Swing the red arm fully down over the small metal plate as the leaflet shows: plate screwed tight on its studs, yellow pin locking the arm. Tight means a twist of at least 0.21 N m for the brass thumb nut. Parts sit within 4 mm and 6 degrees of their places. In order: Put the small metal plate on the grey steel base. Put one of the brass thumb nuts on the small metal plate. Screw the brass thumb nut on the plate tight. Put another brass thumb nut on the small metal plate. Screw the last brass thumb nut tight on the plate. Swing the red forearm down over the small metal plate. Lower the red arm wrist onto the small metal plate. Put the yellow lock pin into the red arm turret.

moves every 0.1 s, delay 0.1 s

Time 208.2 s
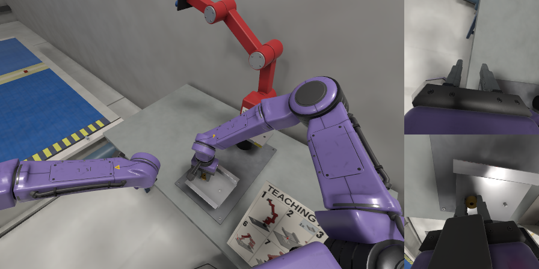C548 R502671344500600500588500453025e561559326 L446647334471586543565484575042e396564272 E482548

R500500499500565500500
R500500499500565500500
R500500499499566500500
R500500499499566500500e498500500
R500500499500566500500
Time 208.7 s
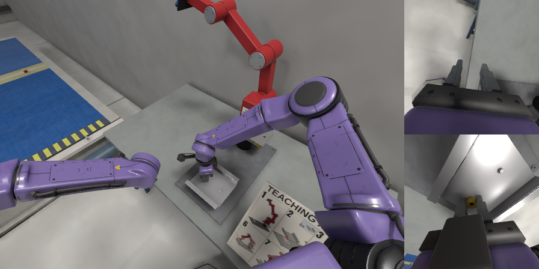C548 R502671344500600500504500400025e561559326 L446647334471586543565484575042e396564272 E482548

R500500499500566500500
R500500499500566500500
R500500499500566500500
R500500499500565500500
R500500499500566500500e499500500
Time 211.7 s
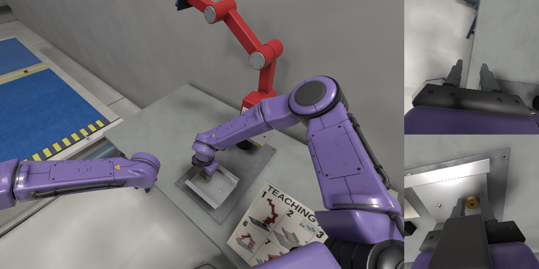C548 R502671344500600500418500557037e560558326 L446647334471586543565484575042e396564272 E482548

R500500500500434500500
R500500500501434501500
R500500500500435501500
R500499500500435500500
R500499500500435500500
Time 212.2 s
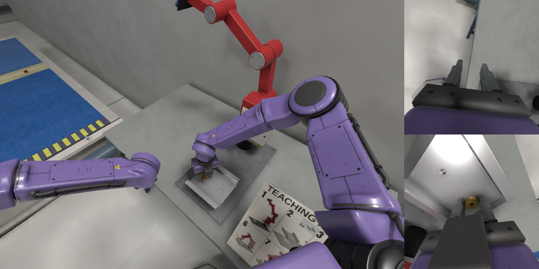C548 R502671344500600500410500457037e561558326 L446647334471586543565484575042e396564272 E482548

R500500500500434500500
R500500500500434500500
R500500500500434500500e498499500
R500499500500434501500
R500499500500434501500
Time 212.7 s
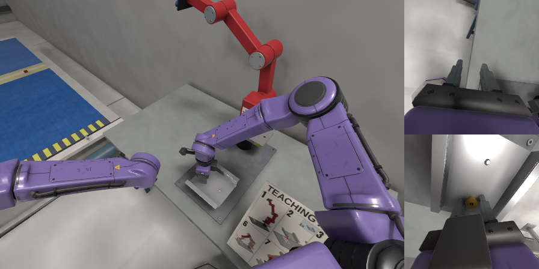C548 R502671344500600500491500400037e561559326 L446647334471586543565484575042e396564272 E482548

R500500500500435500500
R500500500500435500500
R500500500500435500500
R500500500500434500500
R500500499500434500500e497499500
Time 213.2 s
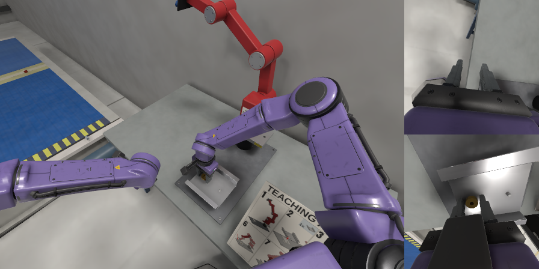C548 R502671344500600500581500442037e561559326 L446647334471586543565484575042e396564272 E482548

R500500500500434500500
R500499500500434500500
R500499500500434500500
R500500500500438500500
R500500500500458500500
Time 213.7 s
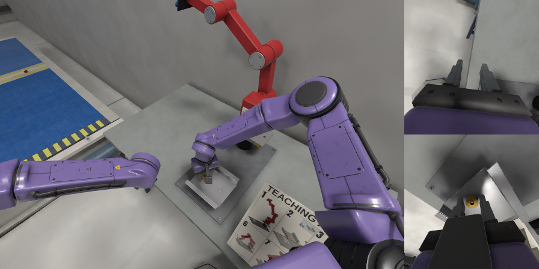C548 R502671344500600500591500541037e561559326 L446647334471586543565484575042e396564272 E482548

R500500500500480500500
hold
R500500500500499500463
hold
hold
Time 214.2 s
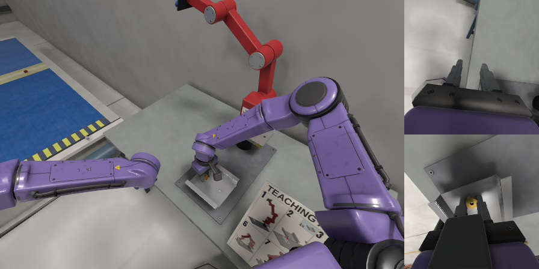C548 R502671344500600500577500564026e561559326 L446647334471586543565484575042e396564272 E482548

R500500499
R500500499500504500500
R500500499500523500500
R500500499500545500500e497499500
R500500499500560500500
R500500499500565500500
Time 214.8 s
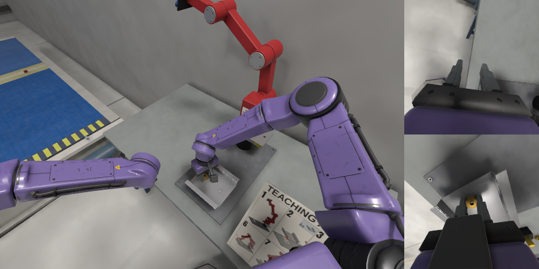C548 R502671344500600500590500543025e561559326 L446647334471586543565484575042e396564272 E482548

R500500499500566500500
R500500499500566500500
R500500499500566500500e498500500
R500500499500566500500
R500500499500565500500
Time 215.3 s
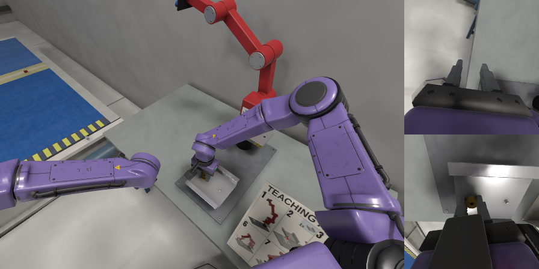C548 R502671344500600500583500444025e561559326 L446647334471586543565484575042e395564272 E482548

R500500499500566500500
R500500499500566500500e498499500
R500500499500566500500
R500500499500565500500
R500500499500566500500
